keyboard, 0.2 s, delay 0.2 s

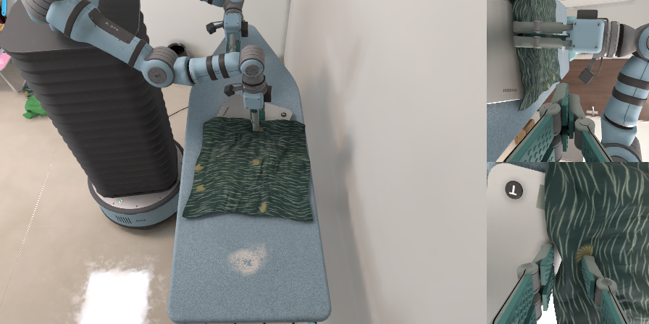R 46 816 721, 9 100 2, -14 3 -99, 31. L -28 705 866, 0 22 -98, -4 -98 -22, 0. Camera 1735, 0 82 57, 100 -1 0

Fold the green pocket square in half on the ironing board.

R> d1 x10
